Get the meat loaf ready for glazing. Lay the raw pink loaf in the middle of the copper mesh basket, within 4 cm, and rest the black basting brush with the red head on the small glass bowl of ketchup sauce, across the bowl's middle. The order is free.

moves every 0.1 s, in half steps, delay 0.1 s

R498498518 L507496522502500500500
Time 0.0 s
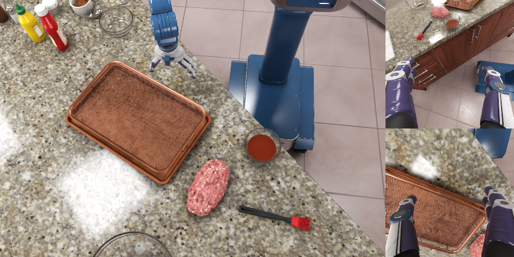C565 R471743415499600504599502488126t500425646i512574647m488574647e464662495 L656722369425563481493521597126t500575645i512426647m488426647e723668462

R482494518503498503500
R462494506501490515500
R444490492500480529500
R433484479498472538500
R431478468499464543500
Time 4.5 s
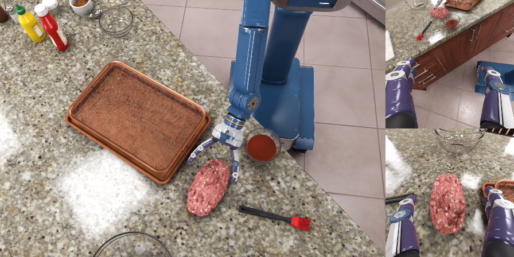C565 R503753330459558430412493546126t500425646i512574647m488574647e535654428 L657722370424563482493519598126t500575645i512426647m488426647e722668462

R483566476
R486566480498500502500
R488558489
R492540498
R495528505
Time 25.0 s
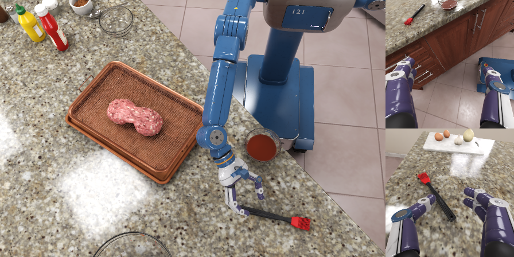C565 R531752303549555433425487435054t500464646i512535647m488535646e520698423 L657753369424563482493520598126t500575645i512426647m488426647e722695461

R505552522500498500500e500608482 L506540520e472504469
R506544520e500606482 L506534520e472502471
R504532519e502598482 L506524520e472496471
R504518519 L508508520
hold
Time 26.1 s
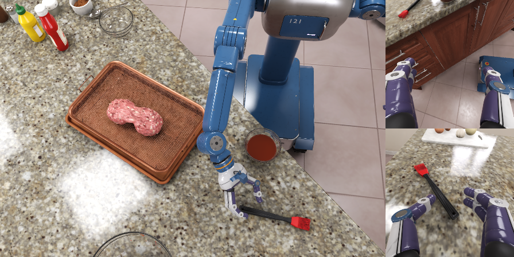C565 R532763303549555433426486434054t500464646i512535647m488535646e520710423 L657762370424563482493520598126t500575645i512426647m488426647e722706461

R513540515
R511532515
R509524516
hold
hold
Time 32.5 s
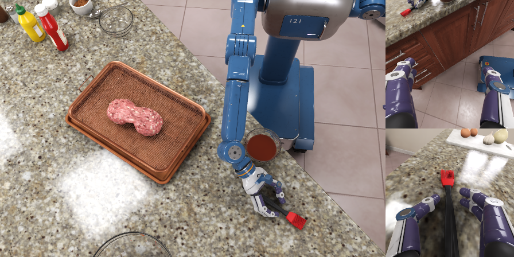C565 R554772304562550439439482423037t500473645i512527646m488527646e528715420 L657762370424563482493520598126t500575645i512426647m488426647e722706461

hold
hold
R504506519500498502500t500504500i500495500m500495500
R504506519497498503500
R504506519497496505500t500504500
R504506517497496505500t500505500i500495500m500495500
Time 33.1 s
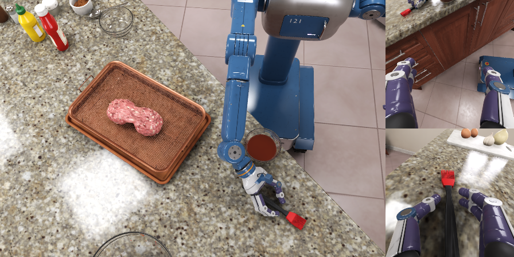C565 R554772305562549439440480423032t500475645i512524646m488524646e528715420 L657762370424563482493520598126t500575645i512426647m488426647e722706461

R502506517495496505500i500495500m500495500
R502508517494494507500t500504500i500495500
R504508519494494509500t500505500i500495500m500495500
R504508519494494509500i500495500m500495500
R502508517494494507500t500504500i500495500
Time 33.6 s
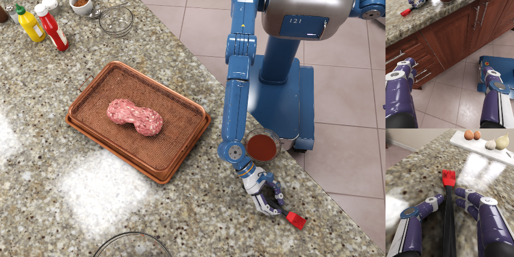C565 R554771305562550439444472422020t500480645i512517646m488518646e528715420 L657762370424563482493520598126t500575645i512426647m488426647e722706461

R500508516495496505500t500504500i500495500m500495500
R502508517t500499500i500495500m500495500
Rt500499500i500495500m500500499
Ri500495500m500500499
Ri500495500
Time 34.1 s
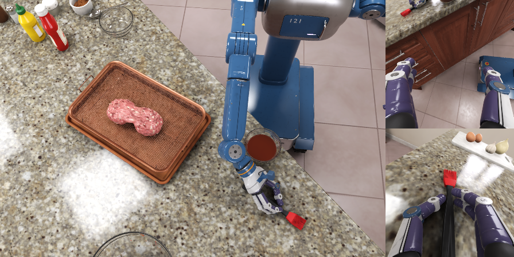C565 R554772305561549438447467422012t500484645i512510647m488515647e528714421 L657762370424563482493520598126t500575645i512426647m488426647e722706461

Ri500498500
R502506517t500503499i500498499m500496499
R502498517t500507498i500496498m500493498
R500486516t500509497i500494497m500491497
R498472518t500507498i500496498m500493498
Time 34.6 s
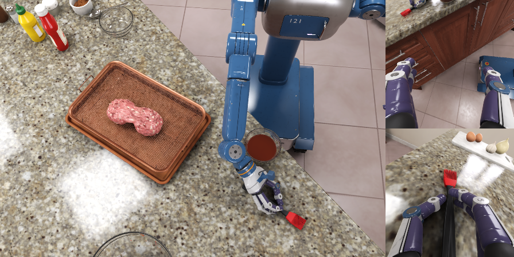C565 R554772305561550439447468421009t500485645i512506646m488515646e528714421 L657762370424563482493520598126t500575645i512426647m488426647e722706461

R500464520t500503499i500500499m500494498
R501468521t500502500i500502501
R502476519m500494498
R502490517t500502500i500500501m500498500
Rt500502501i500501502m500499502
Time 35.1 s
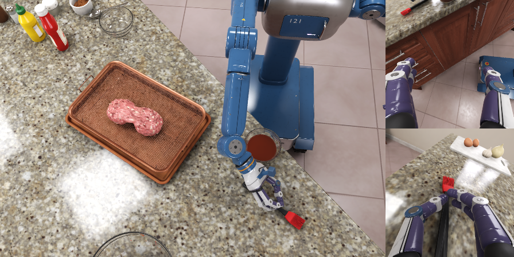C565 R553764306561550438447467421002t500488644i512503645m488510645e528709422 L657762370424563482493520598126t500575645i512426647m488426647e722706461

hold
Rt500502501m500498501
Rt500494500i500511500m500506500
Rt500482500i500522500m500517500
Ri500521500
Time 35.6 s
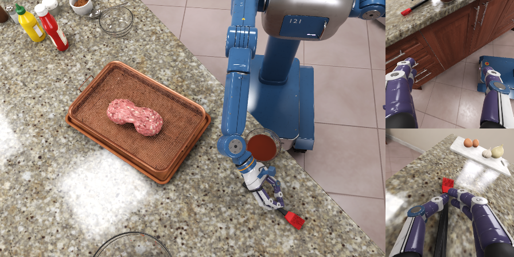C565 R553763306561550439447468421001t500490645i512506647m488510647e528708422 L657762370424563482493520598126t500575645i512426647m488426647e722706461

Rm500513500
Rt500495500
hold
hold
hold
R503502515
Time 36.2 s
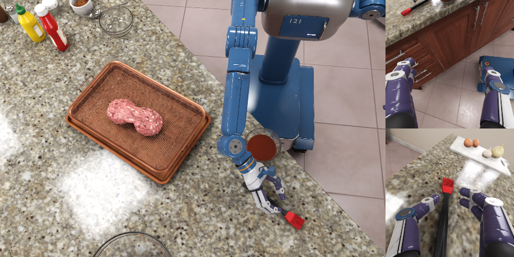C565 R553763306561550439448468421038t500472645i512527647m488527647e528708422 L657762370424563482493520598126t500575645i512426647m488426647e722706461

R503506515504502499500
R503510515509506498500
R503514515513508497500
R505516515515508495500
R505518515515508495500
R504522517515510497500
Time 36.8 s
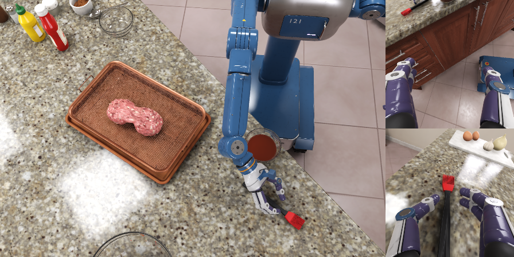C565 R553766305559554440443475422038t500472645i512527647m488527647e529710422 L657762370424563482493520598126t500575645i512426647m488426647e722706461

R504526517511508498500
R504528519507504497500
R504526519
R502518519
R502516519
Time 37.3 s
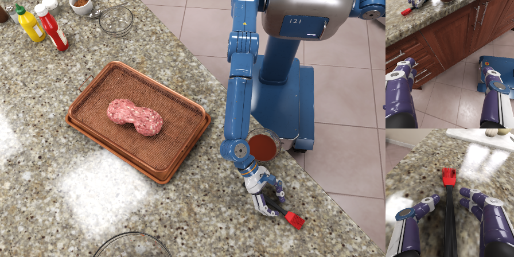C565 R553771305557557441439483423038t500472645i512527647m488527647e529713421 L657762370424563482493520598126t500575645i512426647m488426647e722706461

hold
Rt500499501
hold
Rt500504501i500495500m500495500
R502514517501498504500
R502512517499496506500t500505500i500495500m500495500
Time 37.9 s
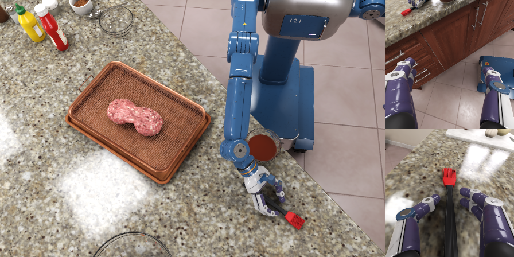C565 R554771305558557441438483423036t500473645i512526647m488527647e529714421 L657762370424563482493520598126t500575645i512426647m488426647e722706461

R502514517497496505500t500506500i500495500m500495500
R502514517495496505500t500506500i500495500m500495500
R502514517494494507500t500506500i500495500m500495500
R500516516494494507500t500506500i500495500m500495500
R500516516494492509500t500506500i500495500m500495500
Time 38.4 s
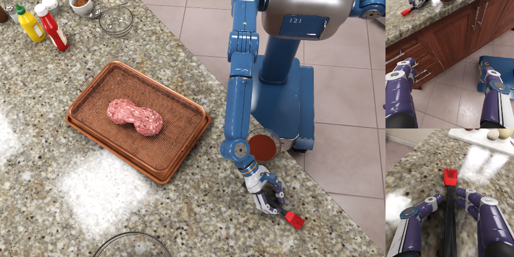C565 R554771305558557441442478422023t500478646i512518647m488519647e529713421 L657762370424563482493520598126t500575645i512426647m488426647e722706461

R500516516494492509500t500506500i500495500m500495500
R500516516496494507500t500506500i500495500m500495500
R500514516497496505500t500501500i500495500m500499500
Ri500495500
R502516517t500500499i500494500m500500499
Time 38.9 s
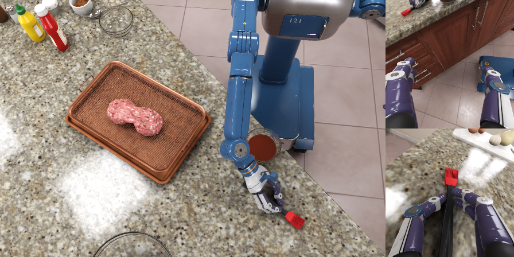C565 R554771305557557441448470420012t500484646i512512647m488515647e529713421 L657762370424563482493520598126t500575645i512426647m488426647e722706461

Ri500494499
Rt500503499i500499499m500496499
R500514516t500507498i500497498m500493498
R500512516t500511496i500496497m500490497
R500504516t500511496i500495497m500489496
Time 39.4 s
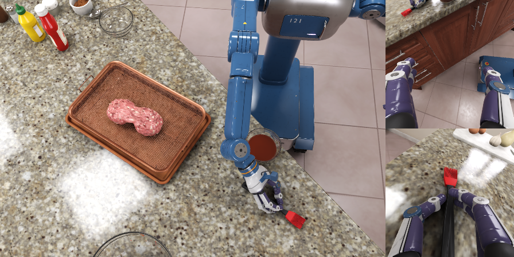C565 R554771305557557441448470420009t500485645i512506646m488515647e530713421 L657762370424563482493520598126t500575645i512426647m488426647e722706461

R500494518i500496498
R500478520
R499468522t500505498i500502501m500491497
R499468522t500502499i500504502m500493498
R501478521
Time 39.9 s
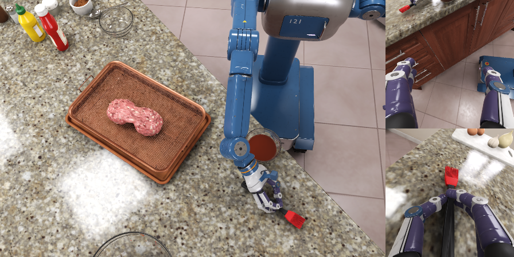C565 R553767306557557441448470420005t500487645i512501643m488516647e529710422 L657762370424563482493520598126t500575645i512426647m488426647e722706461

hold
Rt500504499
hold
hold
R501486523500500500500
